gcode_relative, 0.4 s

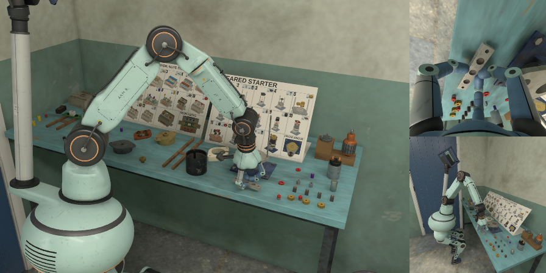R 282 -412 23, 20 -3 -98, 97 -13 20, 12, tips 0 -25 134, 5 6 133, -7 6 133. Base. Camera -867 -783 783, 81 38 -44, 43 -90 1

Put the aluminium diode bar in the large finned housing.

G91 G1 X11.7 Y61.5 Z62.3 A0.0 B0.0 C0.0 S0.0
